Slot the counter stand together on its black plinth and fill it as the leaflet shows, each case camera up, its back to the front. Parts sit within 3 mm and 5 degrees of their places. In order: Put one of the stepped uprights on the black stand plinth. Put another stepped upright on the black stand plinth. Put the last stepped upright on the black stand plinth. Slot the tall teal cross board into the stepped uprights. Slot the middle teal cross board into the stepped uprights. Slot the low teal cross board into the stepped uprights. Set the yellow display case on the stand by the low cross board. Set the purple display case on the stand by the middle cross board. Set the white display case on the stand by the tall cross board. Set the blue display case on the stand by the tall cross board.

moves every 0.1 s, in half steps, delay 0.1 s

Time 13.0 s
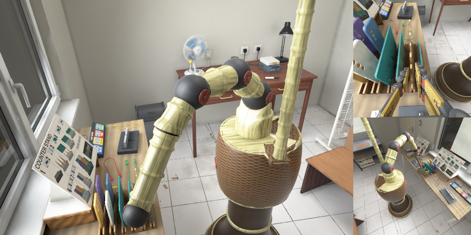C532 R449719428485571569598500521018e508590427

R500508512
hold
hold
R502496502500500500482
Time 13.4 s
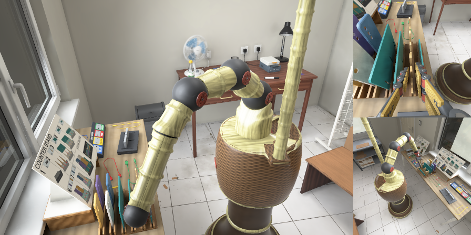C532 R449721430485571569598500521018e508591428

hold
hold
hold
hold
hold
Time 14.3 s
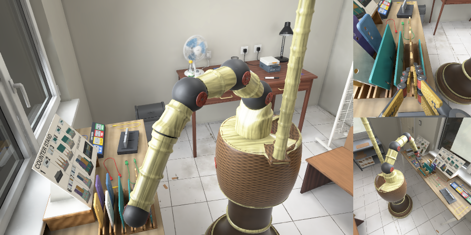C532 R449721430485570569598500521004e507591428

hold
hold
R504470501
R504440503
R502412502
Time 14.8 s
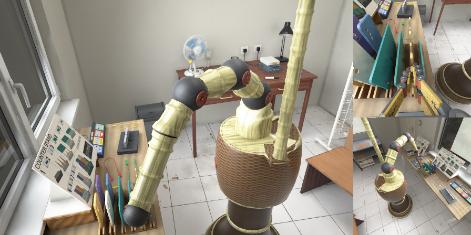C532 R449718430485570569598500522004e509586429

R501402508
R497396518500498500500
R493396529500494500500
R487404548500490498500
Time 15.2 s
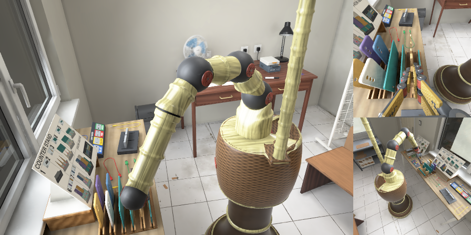C532 R448698432483571568597500523004e514570436

R484418566500484498500
R481440584498480498500
R478460596498478498500
R475480603498476498500
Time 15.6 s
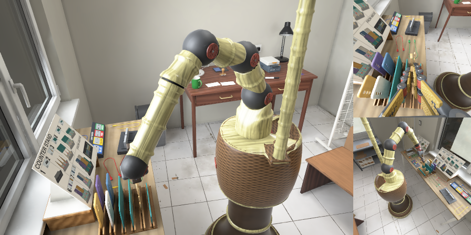C532 R444683447476572565594499535004e518555449

R475492603500474500500
R475500603498474500500
R475504603498474500500
R477506604498474500500
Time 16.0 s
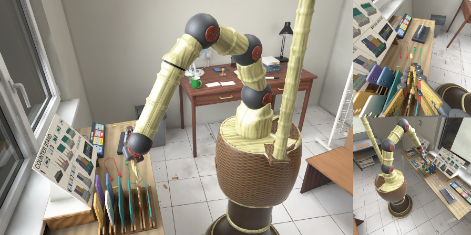C532 R438682469465573559585499552004e520549464

R477508604498474498500
R475506603498474498500
R475506603498474500500
R477506604498474500500
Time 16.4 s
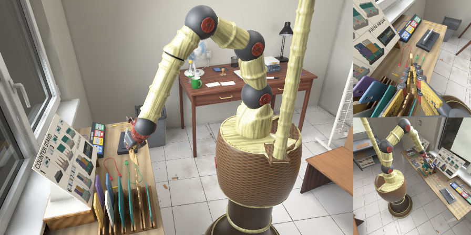C532 R433684491456575550574498567004e520546478

R477508604496474499500
R475508603496474499500
R475506603498474500500
R475506603498474500500
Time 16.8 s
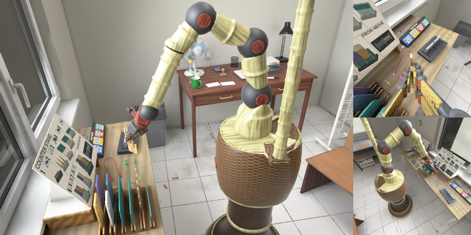C532 R427686513449576539559499580004e521547493

R475506603498474500500
R475506605498476500500
R475506601498476502500
R478504589498478502500
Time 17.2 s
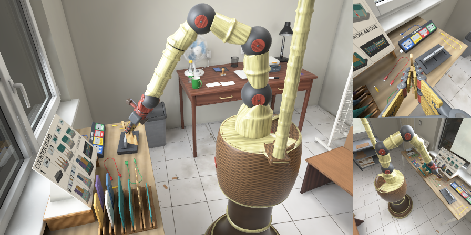C532 R421688535443577528544499590004e524553507

R484504578500480502500
R483502570500484502500
R485504568499484504500
R483504570501484504500
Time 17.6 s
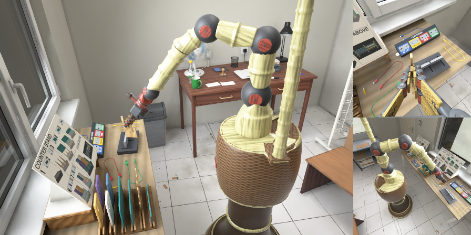C532 R417689552439577519530500595004e533568514

R484504574501482504500
R478502585501480506500e490562545
R476506595501476508500
R473510603501474508500
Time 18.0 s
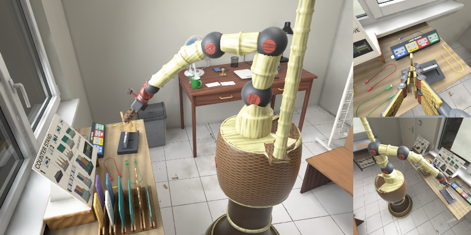C532 R413691569435575510516500599004e534583522

R475512601500476510500
R477520593500478510500
R481528580502482509500
R485534558503486507500
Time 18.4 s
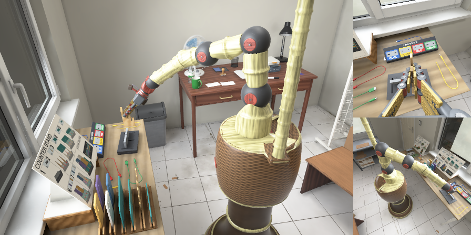C532 R408696590431572498498501600004e529597537

R491536537503492505500
R497528518501496504500
R499514506
R502504498
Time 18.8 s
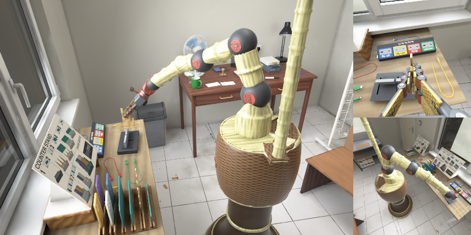C532 R406703598429570494492500600004e526604542

hold
hold
hold
hold
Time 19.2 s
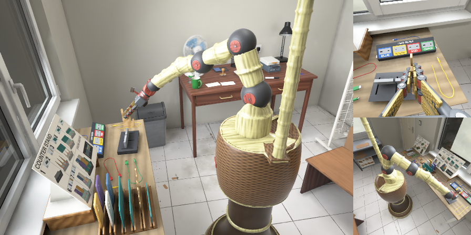C532 R406703598429570495492500600004e526605542

hold
R503496496
R501496494
R501496494
hold
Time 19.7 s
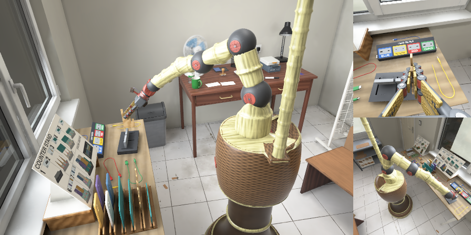C532 R406704597429570495492500600004e526605542

hold
R497492506
R492488513500498500500
R492488513
R495492507
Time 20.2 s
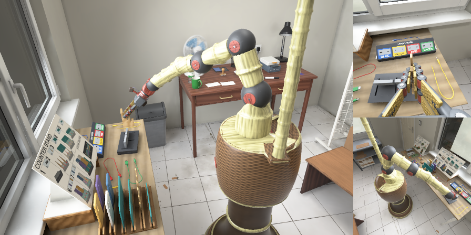C532 R404703599429570494491500600004e525605543

R498494502
hold
hold
R503512496502500498500
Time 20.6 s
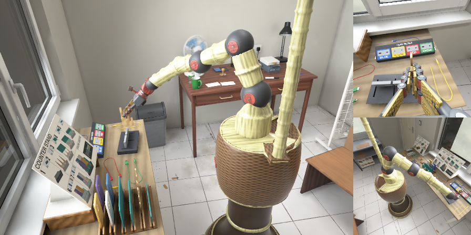C532 R404702600429570494491500600004e524605544

R502528498503500496500
R500540498501500494500
R498538498501500494500
R499534496501500494500
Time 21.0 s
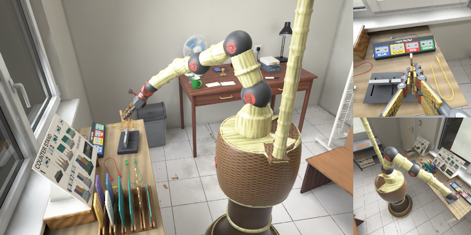C532 R403709600431573494491499600004e521608545

R499526496501500496500
R500516498501500496500
R502510498
hold
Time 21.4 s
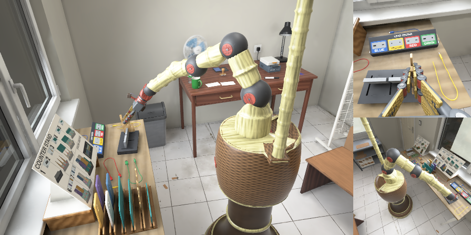C532 R402715600434575494491499600004e519611546

hold
hold
hold
R500496498
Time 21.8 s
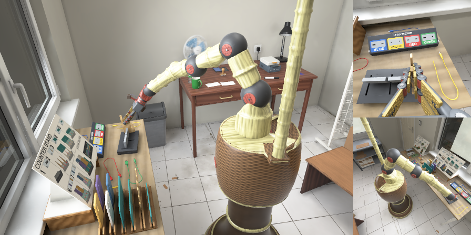C532 R403716600434575495491499600004e519611546

R500500498
R502502498
R502502498
R502500498
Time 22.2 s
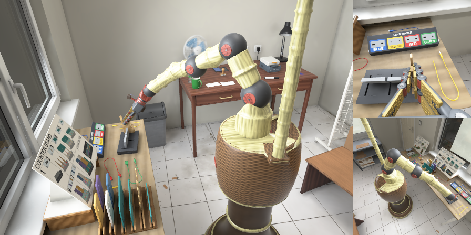C532 R402717600434575495491499600004e519611546

R503500496
R503500496
R501500496
R498498498
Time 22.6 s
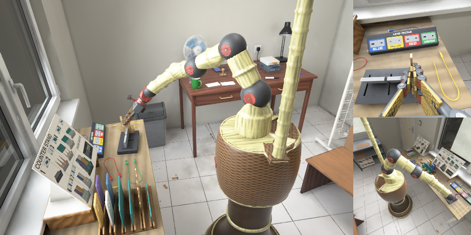C532 R402718600434575495491499600004e518612546

R500498498500500502500
R505498497499500506500
R507500497499500508500
R507500497499500508500
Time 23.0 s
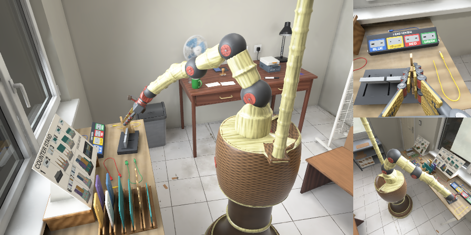C532 R403718600432573495491499600004e520614546

R507502497499500506500
R507506497499500506500
R506508499
R504506499
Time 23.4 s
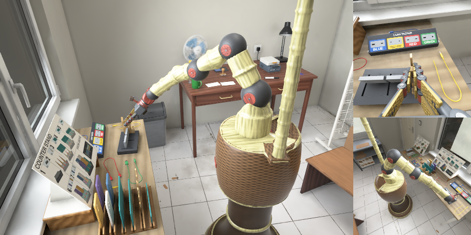C532 R403720600429570494491499600004e521616546

R502496498500500500500
hold
hold
R503496496
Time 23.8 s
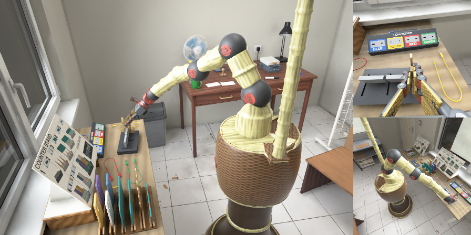C532 R403720600429570494491499600004e521616546

hold
hold
R503490496
R503484496
R500478498
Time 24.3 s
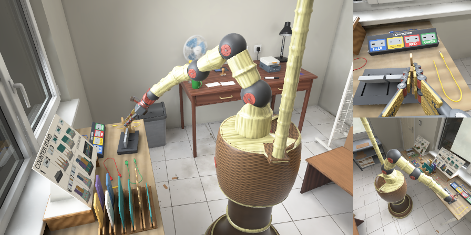C532 R404719600429570494491499600004e522615546

R502480498
R502482498
R502484498
hold
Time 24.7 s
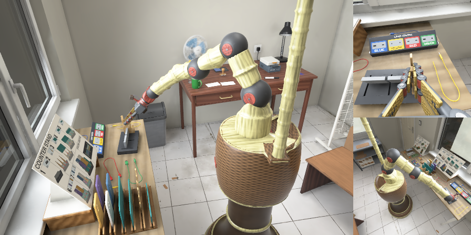C532 R404716600429570494491499600004e522613546

hold
hold
R498496498501500496500
R494498497500500490500
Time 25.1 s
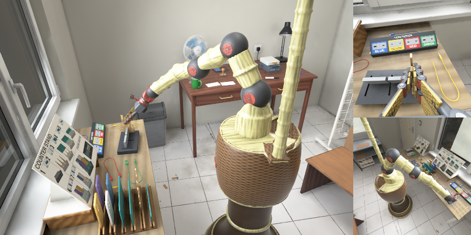C532 R404716600429571494491499600004e521613546

R494498497500500490500
R498496498501502494500
R500494498
R502494498500500498500
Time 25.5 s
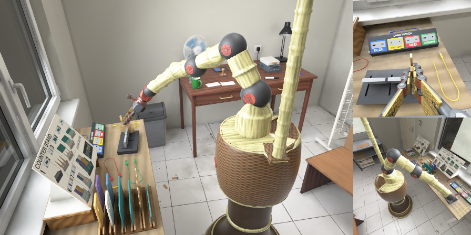C532 R402716600434575495491499600004e519611546

hold
hold
hold
R503496496
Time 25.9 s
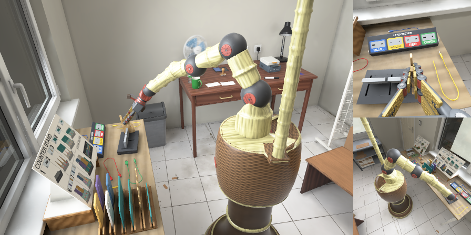C532 R402716600434575494491500600004e518610547

R503498496
Re484496511
R502500498
R502500498
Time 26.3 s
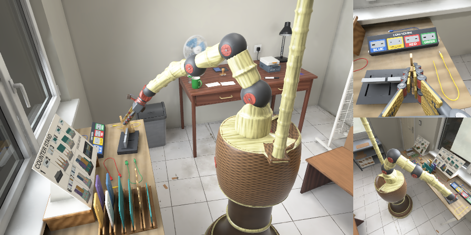C532 R402716600434575494491500600004e518610547

R503502496
R503502496
R503502496
R500500498
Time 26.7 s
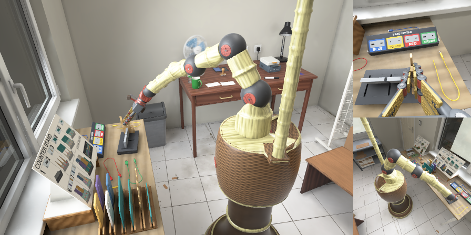C532 R402718600434575495491499600004e518611547

R498498498
R501496496499500504500e493506505
R503496496499500506500e499508504
R504498499499500508500e503514505
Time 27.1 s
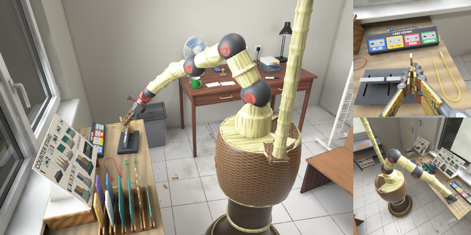C532 R402718600433574494491499600004e518611547

R506500499499500508500
R507502497499500508500
R507504497499500508500e501518504
R505506497e495512505
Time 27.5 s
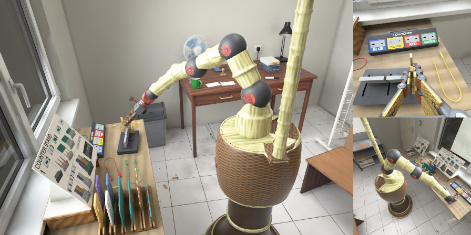C532 R403719600430571494491499600004e520613547

R502506498
R502496498500500500500
hold
R501496496
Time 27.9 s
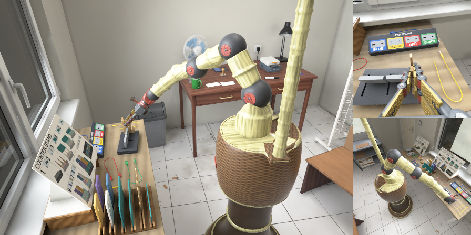C532 R403720600429570494491500600004e520613548

hold
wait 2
R502490498
R502484498
R500480498
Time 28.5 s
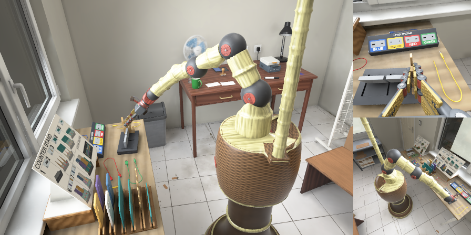C532 R403719600429570494491499600004e520612547

R503480496
R503482496
R502486498
hold
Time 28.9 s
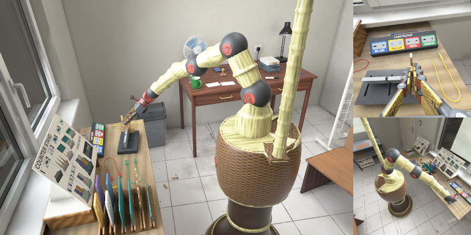C532 R403716600429570494491499600004e520610547

hold
hold
hold
R501496496501500496500
